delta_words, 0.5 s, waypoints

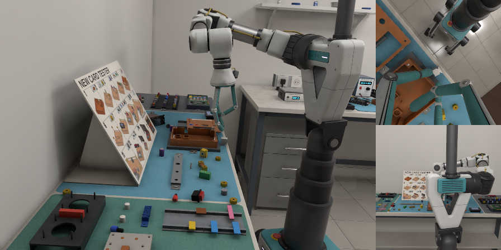R 149 328 1026, 14 99 -2, 35 -7 -93, 41, tips 0 -20 200, -36 -20 140, -17 9 199. Base. Camera 398, 2 31 95, 100 -6 0

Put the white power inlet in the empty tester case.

R right 6 down 45 near 1t500501499i500500500m500500500 B500500500
